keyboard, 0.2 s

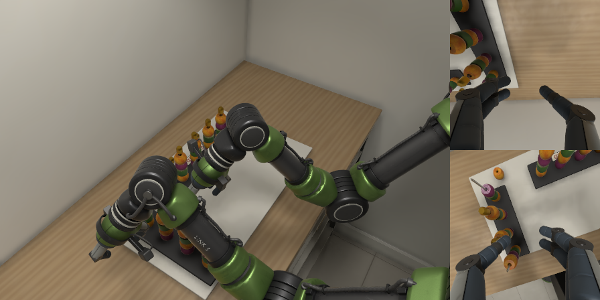R -53 706 550, -19 96 20, 76 1 65, 46, tips 0 -32 146, 12 32 147, -12 30 147. L -226 709 418, -23 94 24, -71 0 -70, 47, tips 0 32 145, 12 -31 147, -12 -31 146. Base. Camera 900, 0 71 70, 100 0 0

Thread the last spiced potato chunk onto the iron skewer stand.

R> a6 r2 w50 k2 e2 l1 x10 thumb 0 5 0 index 0 -6 -1 middle 0 -4 0 L> a5 w46
